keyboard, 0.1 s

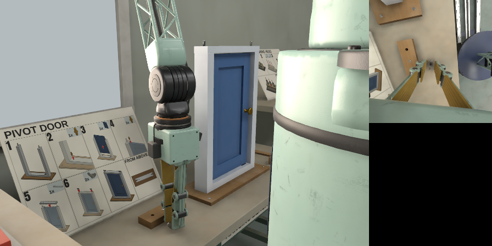R -31 419 749, 0 100 0, 51 0 -86, 29. Base. Camera 455, 0 23 97, 100 1 0

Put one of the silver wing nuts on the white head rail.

> f3 w1
